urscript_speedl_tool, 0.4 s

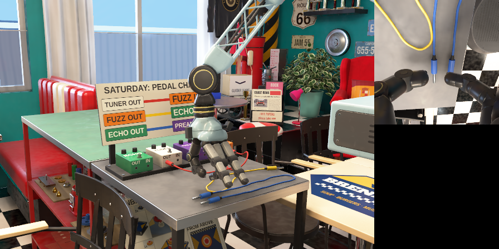R 62 376 1060, 7 99 -9, 57 -11 -81, 24, tips 0 -25 158, 30 119 162, 0 23 160, -30 124 157. Camera 436, 0 21 98, 100 -1 0

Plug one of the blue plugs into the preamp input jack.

speedl(in_tool([0.000, -0.009, 0.034, -0.04, -0.01, 0.07]), a=5)
rq_move(215)
set_thumb([0.000, 0.000, 0.000])
set_index([0.000, 0.000, 0.000])
set_middle([0.000, 0.000, 0.000])
set_ring([0.000, 0.000, 0.000])
